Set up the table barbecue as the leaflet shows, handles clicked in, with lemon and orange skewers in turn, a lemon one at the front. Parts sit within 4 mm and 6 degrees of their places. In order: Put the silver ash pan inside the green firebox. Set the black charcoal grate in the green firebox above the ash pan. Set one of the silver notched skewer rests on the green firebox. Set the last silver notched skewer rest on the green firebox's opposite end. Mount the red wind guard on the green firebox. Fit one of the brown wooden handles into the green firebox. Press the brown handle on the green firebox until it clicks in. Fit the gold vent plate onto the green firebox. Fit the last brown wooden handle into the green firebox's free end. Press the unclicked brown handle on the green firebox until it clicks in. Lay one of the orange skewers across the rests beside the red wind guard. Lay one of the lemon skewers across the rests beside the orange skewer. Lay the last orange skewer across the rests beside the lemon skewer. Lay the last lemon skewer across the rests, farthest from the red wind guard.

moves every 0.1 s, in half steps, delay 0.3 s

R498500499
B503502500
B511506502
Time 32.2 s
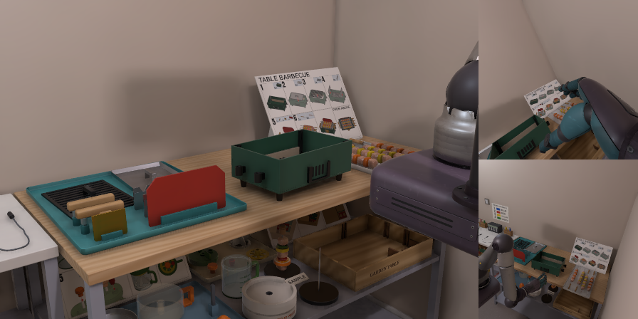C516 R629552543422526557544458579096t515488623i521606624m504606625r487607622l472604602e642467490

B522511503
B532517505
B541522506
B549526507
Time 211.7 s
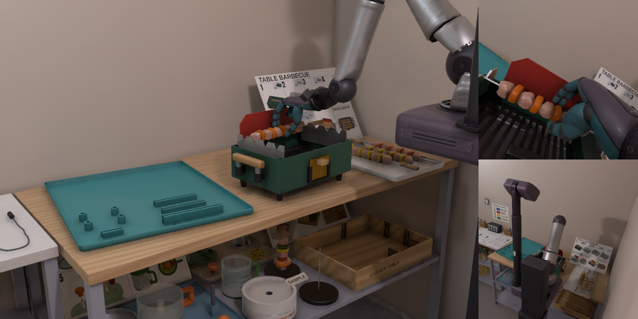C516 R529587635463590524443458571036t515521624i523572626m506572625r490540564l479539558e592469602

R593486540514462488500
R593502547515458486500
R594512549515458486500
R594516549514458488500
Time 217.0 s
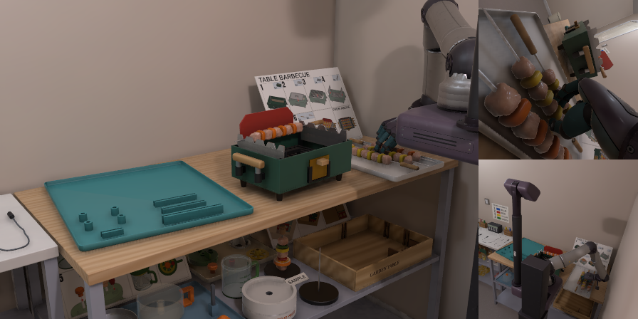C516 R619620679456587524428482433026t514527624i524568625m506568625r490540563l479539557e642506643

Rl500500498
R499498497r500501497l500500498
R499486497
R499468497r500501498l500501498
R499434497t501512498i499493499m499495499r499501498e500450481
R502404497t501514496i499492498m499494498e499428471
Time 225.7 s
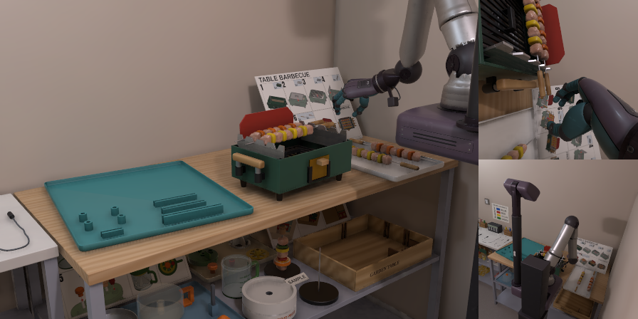C516 R584582660483578560403477503037t515521624i523573626m507573625r490541566l479539559e622460607

R600536563500456484500
R600540563499458483500
R598542562499458483500
R598546562497460482500
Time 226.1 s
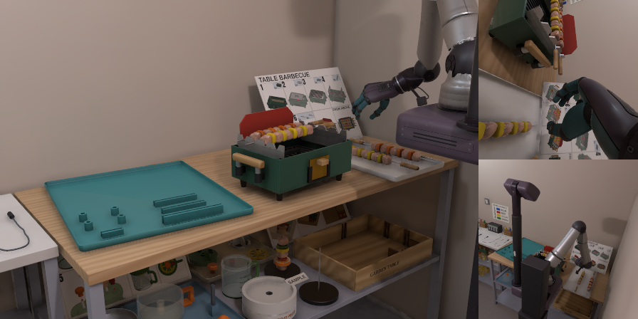C516 R602587671475580554404485478037t515521624i523573626m507573625r490540566l479539559e631467617

R592554560499462483500
R577568551499468483500
R559580538501474487500
R534572521
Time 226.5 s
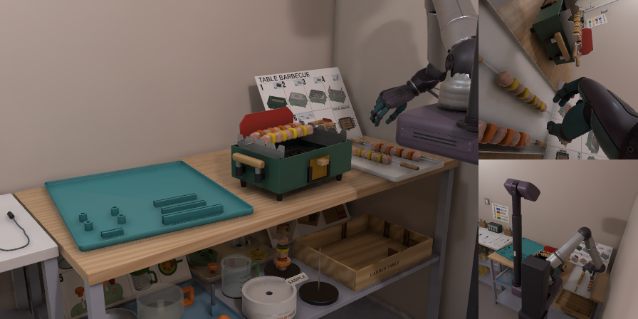C516 R619595682470583546411494454037t515521624i523573626m507573625r490540566l479539559e635478628

R516554508
R503528499
R499512497500500500500
hold
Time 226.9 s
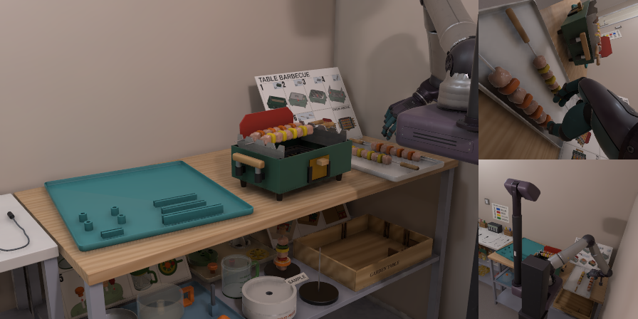C516 R629609689470586542419500441037t515521624i523573626m507573625r490540566l479539559e638493637

hold
hold
hold
hold
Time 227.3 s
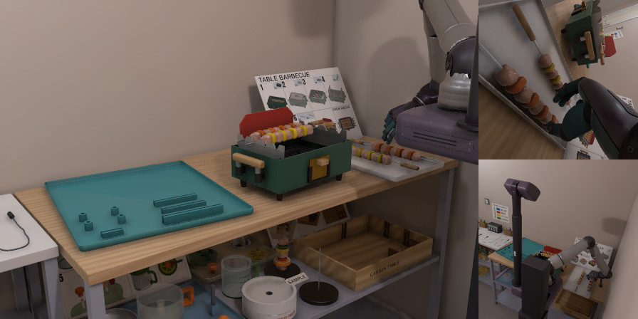C516 R629611689470586542419500441037t515521624i523573626m507573625r490540566l479539559e639496639

R499498497
R498498496
hold
hold
R499498497
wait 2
R501506498501500498500
R501516498
R500530500
R500538500
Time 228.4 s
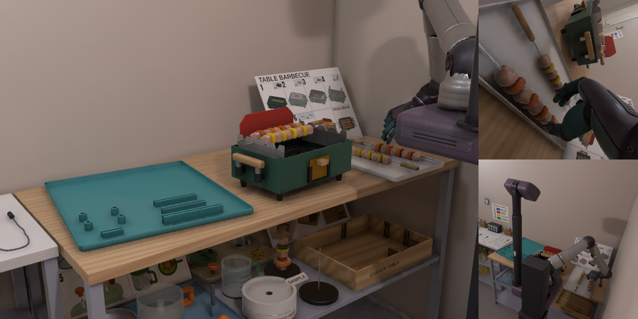C516 R629611688470586542419500441037t515521624i523573626m507573625r490540566l479539559e638496639

R501538498
R501530498
hold
hold
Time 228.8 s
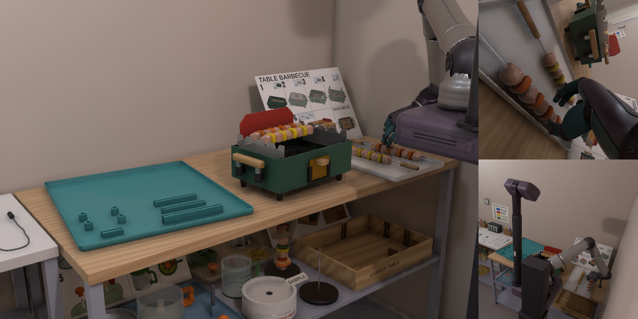C516 R629616689470586542419501441037t515521624i523573626m507573625r490540566l479539559e639499640

R499500497
Rt500505500i500495500m500495500
hold
Rt501500500i500494500m500495500
Rt501501500i500499500m500499500
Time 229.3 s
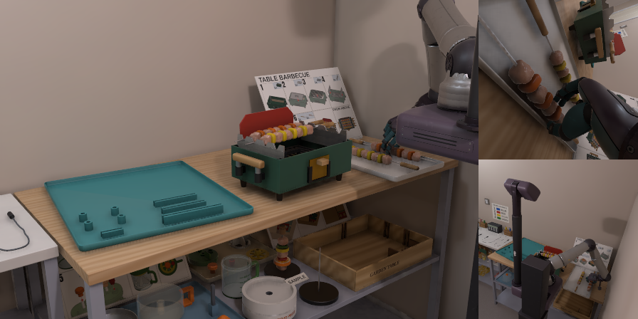C516 R629620689470586542419501441037t515521624i523573626m507573625r490540566l479539559e639502642

Rt501507499i500497499m500498499r500500499
Rt501514497i500495498m499496498r500500497l500500498
Rt502520495i499492497m499492497l501500497
Rt502520495i499492498r500500497
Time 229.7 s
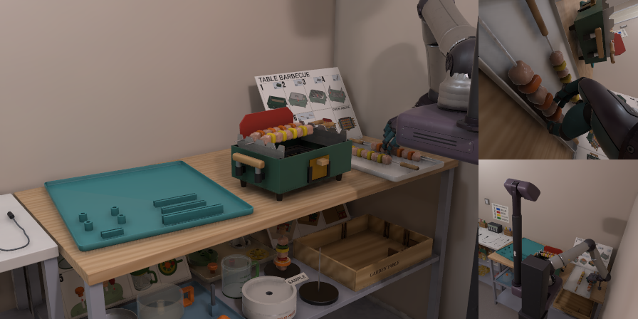C516 R629620689470586542419501441033t515521625i523568626m507568625r490540566l479539559e639502642

Rt502520495m500494498r500500497l501501497
Rr500500497
Rr500500497l500500498
Rr500500497l500500498
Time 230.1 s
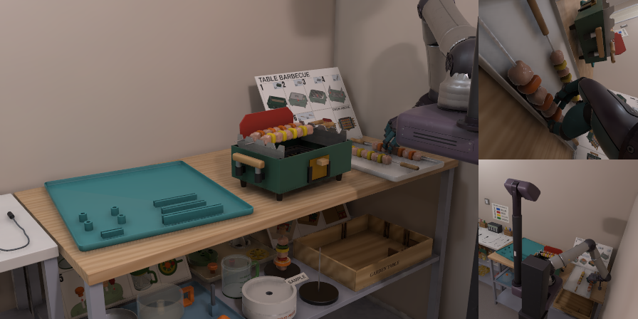C516 R629620689471586542419501442027t514524624i523565624m506565624r490540563l479539557e639502642

Rl500500498
hold
Rr499501498l500501498
R496494495
R494490494
R486490489r500502499l500501499
R475492480
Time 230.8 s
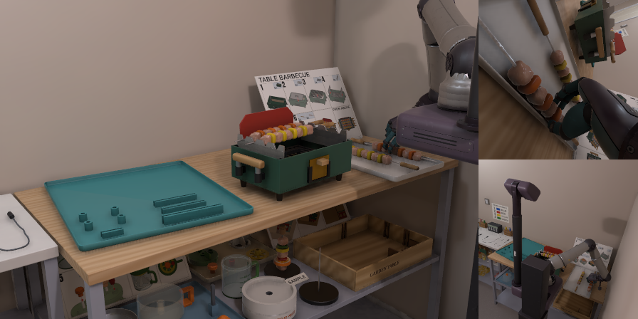C516 R629620689471586542419501442026t514523624i523565625m506564624r490541558l479540552e639502642

R464494471
R457496467t502515496
R462500470t502517496i499492498
R474506477t501513497i499494498m500495498
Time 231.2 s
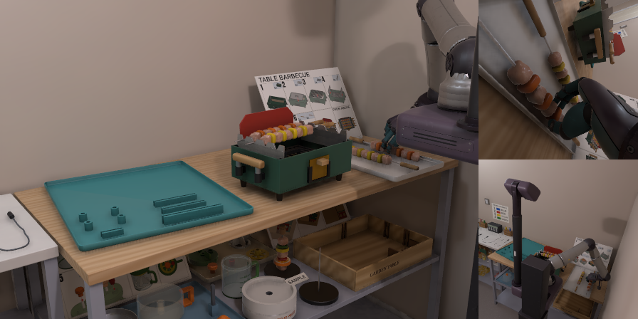C516 R627619688471586542419501441026t515525624i523566625m506566624r490543556l478542551e638501641

R487506487t500504499i500498499m500498499
Rt500499500i500501500m500501500
Rt500497500i500503500m500503500
Rt500497500i500503500m500503500
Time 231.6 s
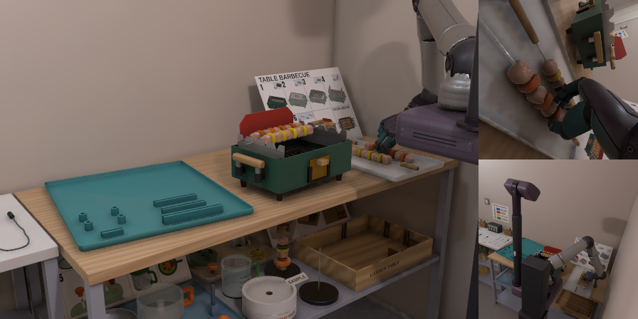C516 R621619683470586542419501441026t515525624i523566625m506566624r490543556l478542551e635498640

hold
Rt500499500i500502500r500500501l500500501
R501498498496498502500m500502500r500498504l500498504
R503500499493494508500r500499503l501497504
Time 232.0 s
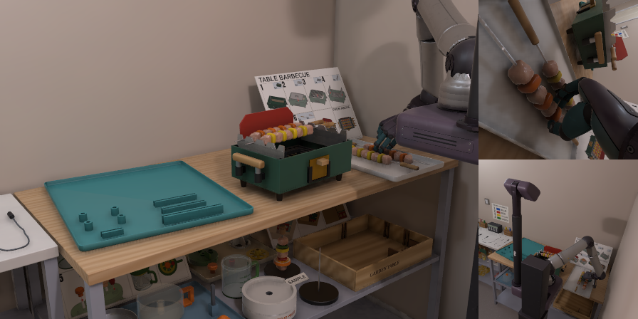C516 R620620682470586542419501441033t515522624i524569625m506569624r490543556l478542551e634498640

R503502502489488514500i500501501m500502501r500498506l500499504
R505504503485486521500l501500502
R503504502486486520500r500500504l500500502
R504504500489490514500r500500502
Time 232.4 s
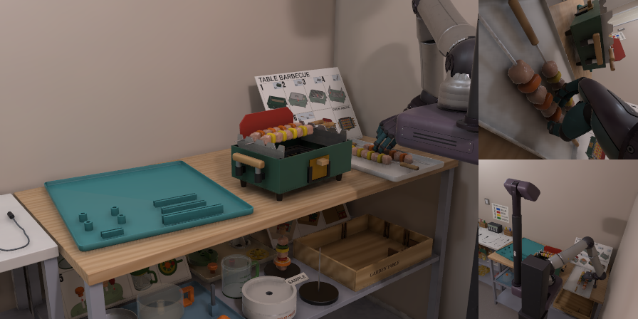C516 R620620682466586538421496439035t514521624i524571625m506571625r490541560l478539555e636501641

R501502498493494508500r500500502l500500502
R501500498r500500502
Rl501500502
Rr500500501
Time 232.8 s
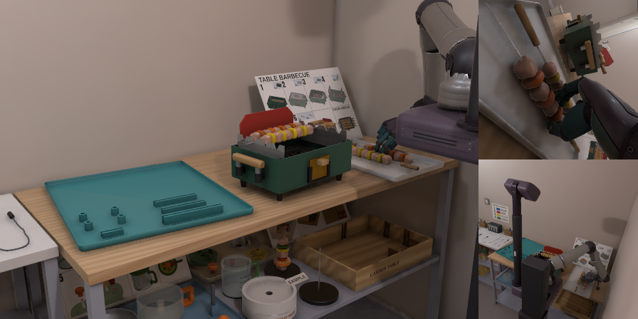C516 R620621683456585529426484435036t514521624i524572626m507572625r490540564l478539557e639507643

hold
R499498497502500501500l500500501
R501498498
R503496499
R503496499502500501500
hold
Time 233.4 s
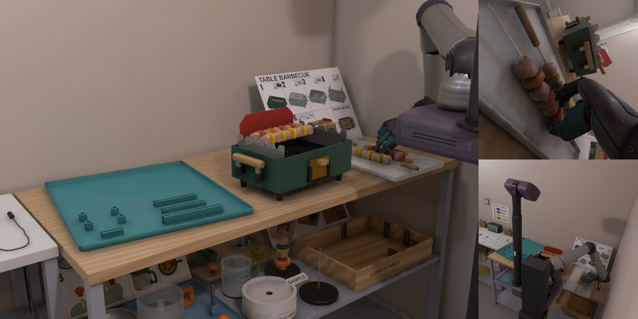C516 R620621683455584529427483434036t514521624i524572626m507572625r490540566l479539559e640508644

hold
Rt501505500i500493500m500495500
hold
Ri500493499m500495500
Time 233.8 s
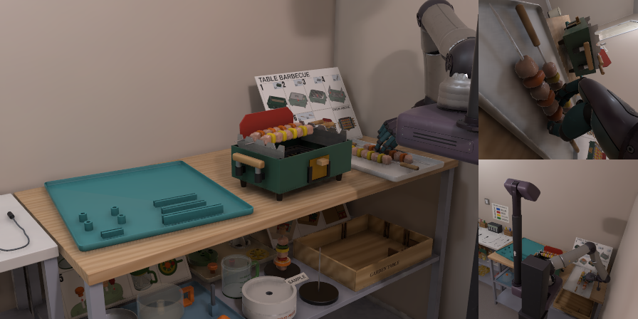C516 R621620683454584529427483434036t514521624i524572626m507572625r490540566l478539560e640508644

Rt500499500i500497499m500499500
Rt500507499i499494499m500497499r500500499l500500499
Rt501515497i499491498m499494498r500500497l501500497
Rt501519495i499489497m499492497
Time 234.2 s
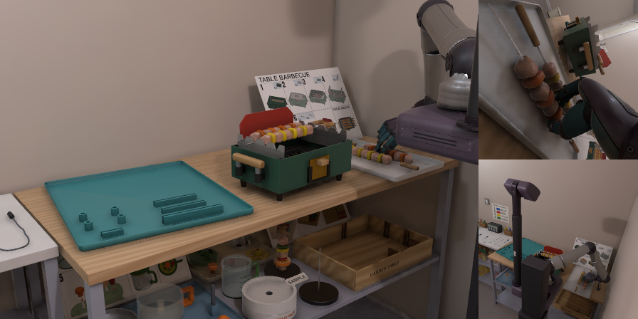C516 R621620683454584529427483434028t515524624i524567626m507568626r490540566l478539560e640508644

Rr500500497l501501497
Rt502519495i498487497m500490497r500500497
Rr500500497l500500498
Rm500491497r500500497l500500498
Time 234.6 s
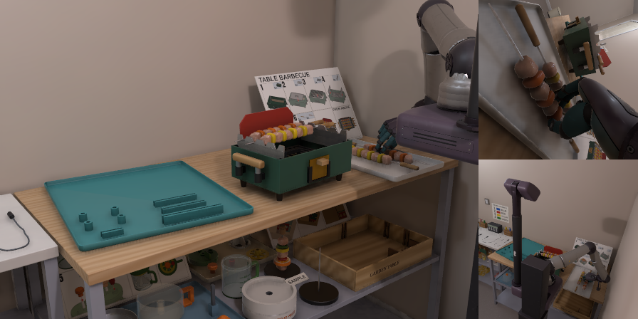C516 R621620683454584529427483434026t515526624i524567626m506567625r490540563l479540556e640508644

hold
R501498498r500501497l500501498
R501486498
R501468498e505474491
R498434499r499501498l500501498
R498404499
R498380496500502500500
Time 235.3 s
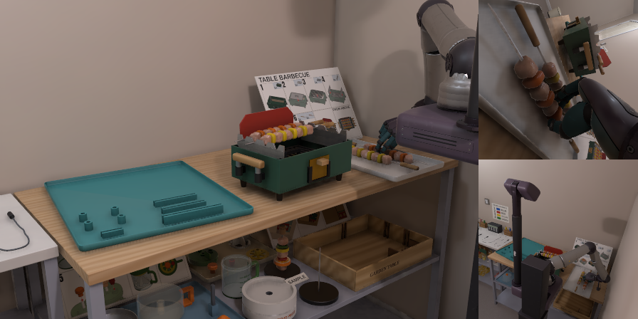C516 R621620683454584529427483434026t515526624i524566626m506566625r490541558l479541553e640508644

R492372493500504500500t501520494r500502499
R475374480499512502500
R453384469498520503500
R428410452497532505500
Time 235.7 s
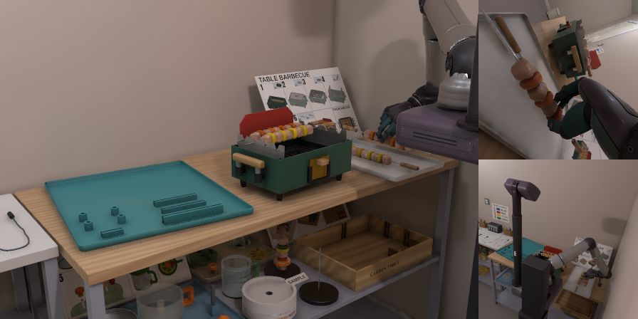C516 R621606683455584530426483434026t515525624i524566626m506566625r490542556l478542551e639497639

R410434441499538506500
R400460433499544506500
R400472433499544506500
R403480432498546508500
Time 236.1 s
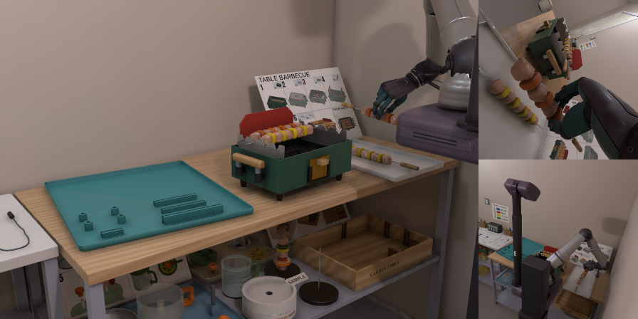C516 R614586679457584534420482443026t514525624i524566626m506566625r490543556l478542551e634479628

R406484432498546508500
R410486429500546507500
R412488429500544507500
R415488428500544507500
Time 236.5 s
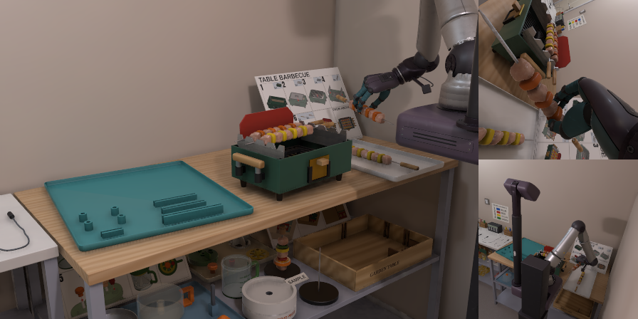C516 R596580668464582544408478467026t514525624i524565626m506566625r490543556l478542551e628466616

R417490429500546507500
R417490429500546507500
R419492428500546507500
R424494429501546505500
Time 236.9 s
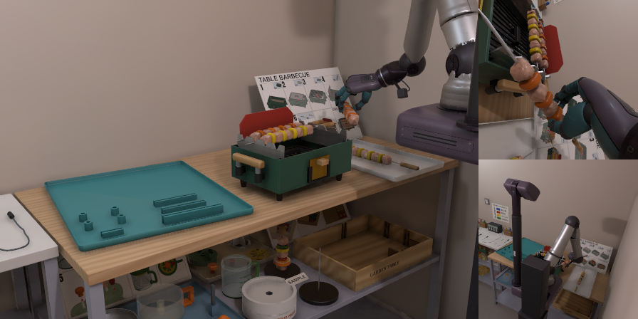C516 R580578657474581552404473493026t514525624i524565626m506566625r490543556l478542551e623459605

R427494428503546507500
R429496427503548507500
R432496427503548507500
R435498426504548505500t503520494
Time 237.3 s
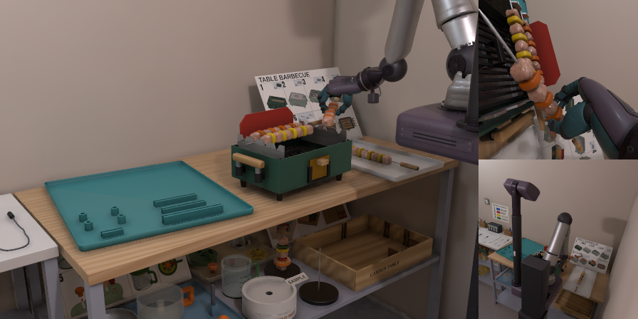C516 R566577644486580558407470520026t514525624i524565626m506566625r490543556l478542551e612457596

R438502425504546505500
R439510426504544505500
R444518429504540505500
R459526447502530504500
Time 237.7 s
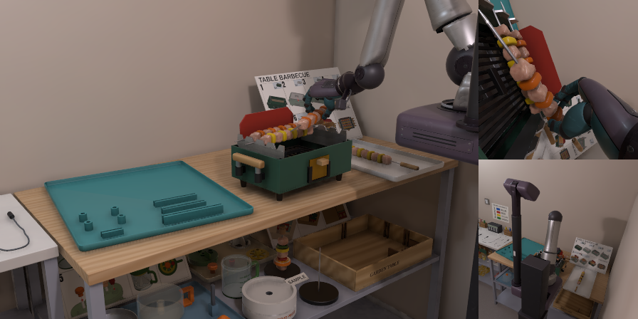C516 R553577630502579561419466547026t515525624i524565626m506566625r490543556l478542551e595459583

R477530468
R491522488
hold
R501502498
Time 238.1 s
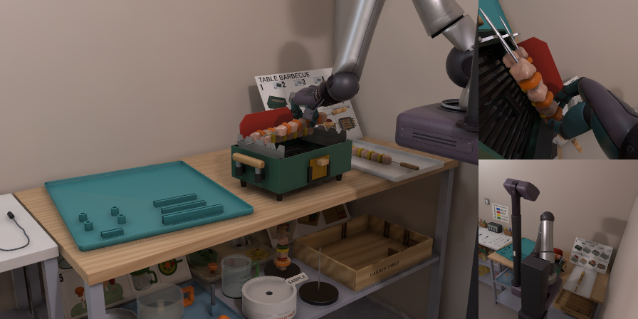C516 R544579620513578561431463562026t515525624i524565626m506566625r490543556l478542551e584464579

hold
R503498499
hold
hold
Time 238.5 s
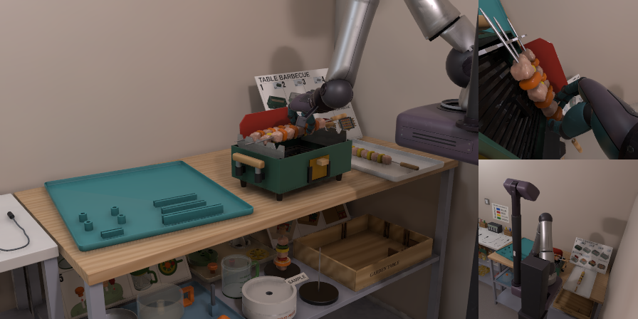C516 R543583618515578561432463564026t515525624i524565626m506566625r490543556l478542551e580467579

R504498500
R506498501
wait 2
Rm500493497
hold
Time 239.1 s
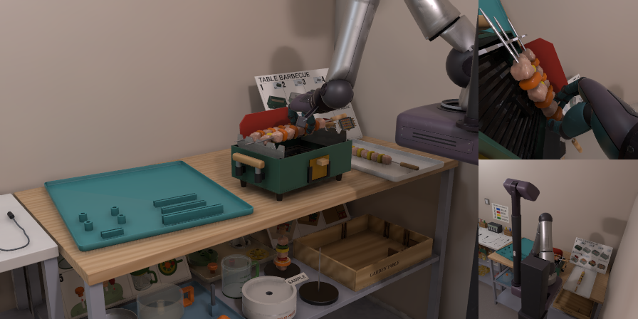C516 R543583618514578561432463564026t515525624i524565626m506566625r490543556l478542551e580467579

hold
R502502501496500502500
R502508501492500505500
R502516501491500507500
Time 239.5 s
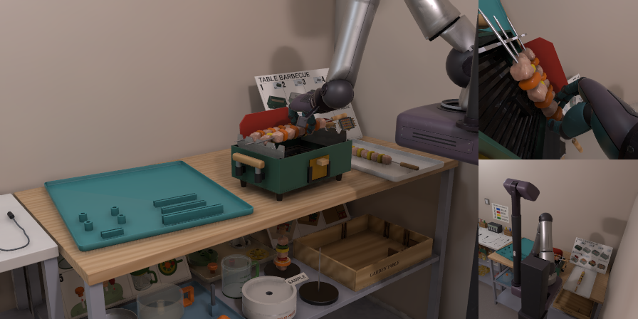C516 R543583618514578561432463564026t515525624i524565626m507566625r490543556l478542551e580467579

R502522501491498507500
R500524500
R500522500
hold
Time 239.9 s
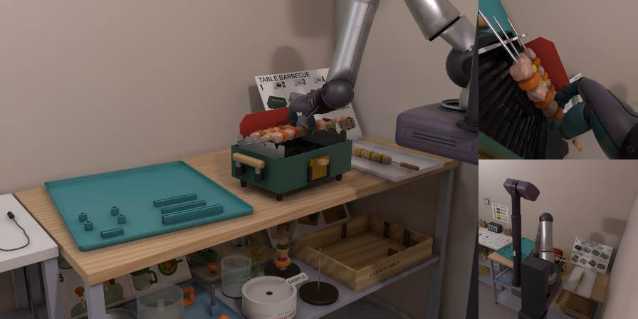C516 R543584619513580559433463565026t515525624i524565626m507566625r490543556l478542551e581467580

R503504499
hold
hold
Rm499494498
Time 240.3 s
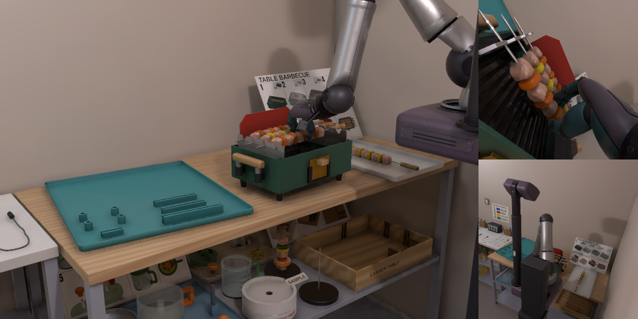C516 R542589619511582557433464565026t515525624i524565626m507566625r490543556l478542551e578470582

R503500499t502515496i499491497m499495499
Rt501505499i500497499m500498500
R503498499t500499500i500501500m501501500
Rt500497500i500503500m501503500e503500507
Rt500495500i499505500m500505500
Rt500495500i499508500m499505500r500498504l500498504
Rt500499500i500505499l500499503
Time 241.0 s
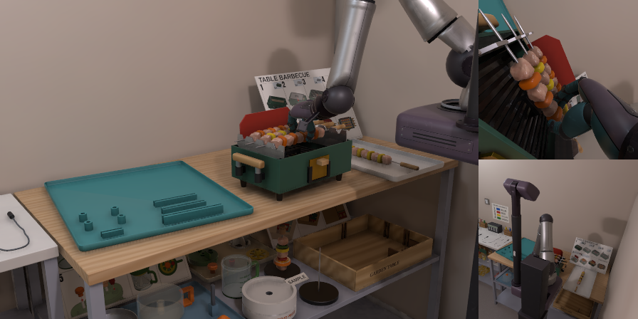C516 R542589619511582557433464565030t515523624i524567626m507568625r490543556l478542551e578470582

Rt500501500r500498507l501498506
Rr500500504l500500503
R504500498t500501500r500500504l500500503
R505500496l500500502
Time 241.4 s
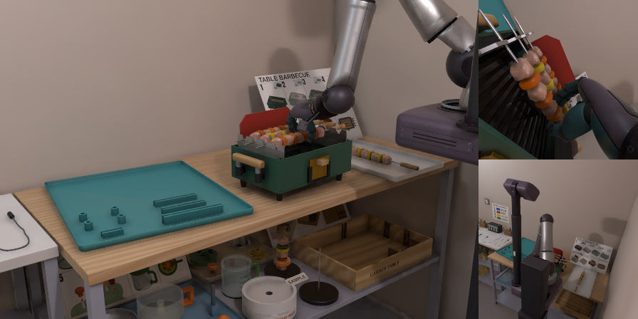C516 R542589618511582557433464565038t515520624i523572625m506573625r490541560l478540555e578470583

Rr500500502
R505498499i500499500
Rr500499501l501500501
Rr500499501
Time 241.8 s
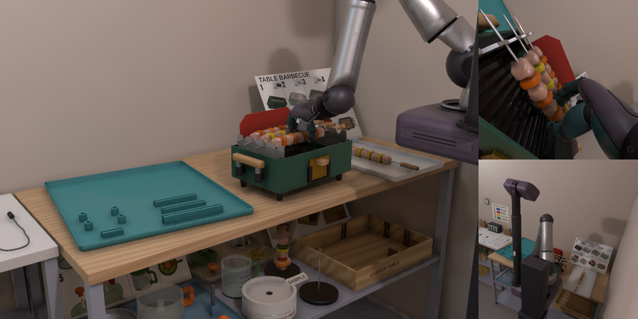C516 R543589618511582557433464565037t515521624i524573625m506573625r490541564l478540558e578470583

R503498499
Rl500499501
R504496498
R505490496
R508474495
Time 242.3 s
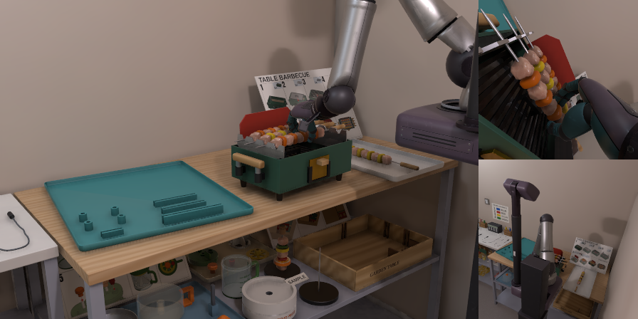C516 R543589618511582557433464565037t515521624i524572625m506573625r490540566l479540559e578470582

R510456495
R519434500498506503500
R531422507498514508500
R549438520493524515500
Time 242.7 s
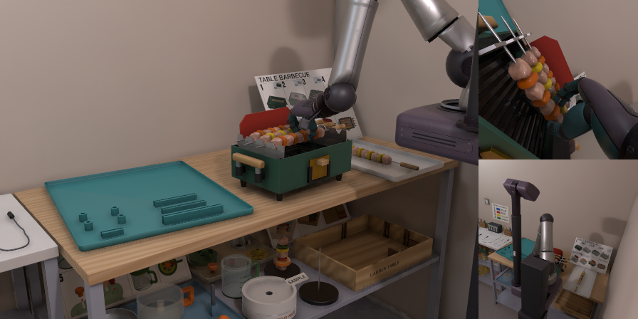C516 R543586617511582557433464565037t515521624i524572625m506573625r490540566l479539560e579469582

R562466528493530519500
R572490536491536523500
R572502539491536523500
R571506541493538524500
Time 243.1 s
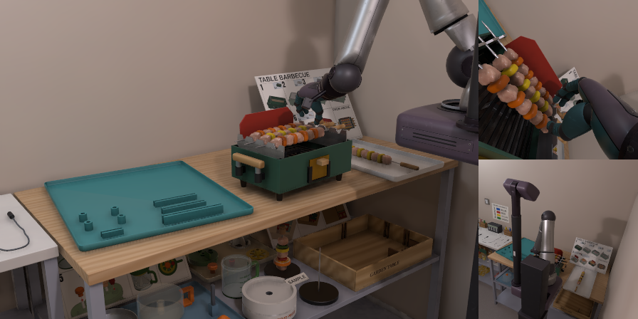C516 R549575619511584554442462572037t515521624i524572625m506573625r490540566l479539560e591459579

R571512541493538524500
R566514542494538525500
R565516544494538525500
R564516545496538526500
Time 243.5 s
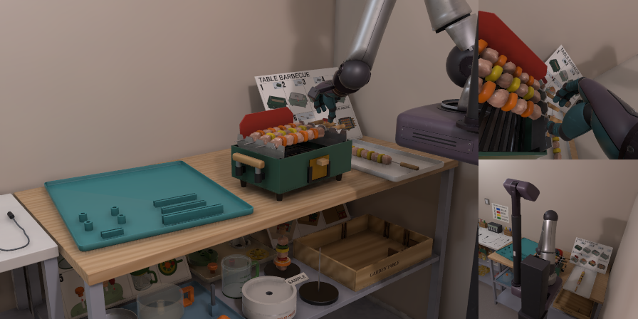C516 R561575626510588547465459584037t515521624i524572625m506573625r490540566l479539560e596457580

R564516545497538524500
R561516546497536524500
R558518547497536524500
R557520548499538525500
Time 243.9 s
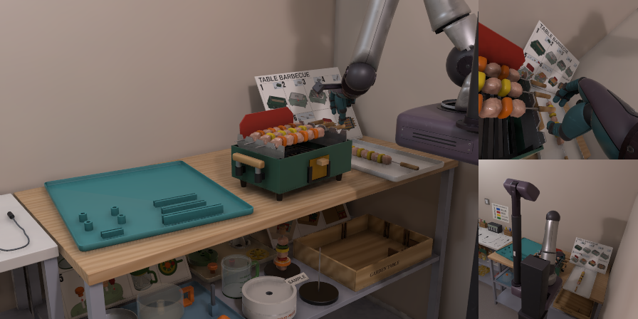C516 R572579633507591542492459591037t515521624i524572625m506573625r490540566l479539560e597458584

R557522548501538526500
R554524549501538526500
R554524549501536526500
R552526553501536526500
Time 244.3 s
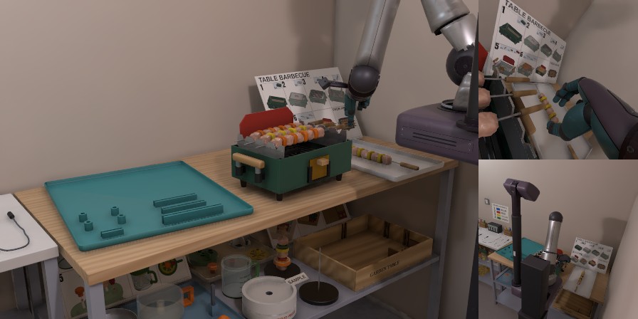C516 R582582642502592540519461590037t515521624i524572625m506573625r490540566l479539560e597460590

R552526553503536525500
R551528554503538525500
R549530555505538526500
R547532558507536527500
